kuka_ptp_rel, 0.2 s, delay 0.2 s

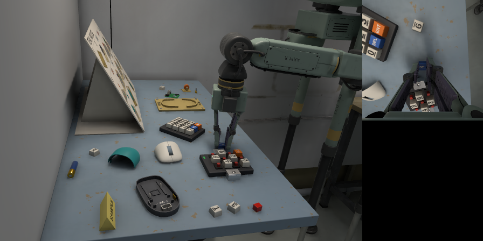R joints -92 99 84 95 80 95 98, 609 364 26, 0 0 -100, -98 21 0, 16. Torso joints 574. Base. Camera 843 1054 396, -15 -90 -41, -99 13 7

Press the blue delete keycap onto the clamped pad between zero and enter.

PTP_REL {A1 -1.60, A2 1.46, A3 -2.03, A4 1.93, A5 0.14, A6 -0.75, A7 -1.89}
GRIP(8.4)
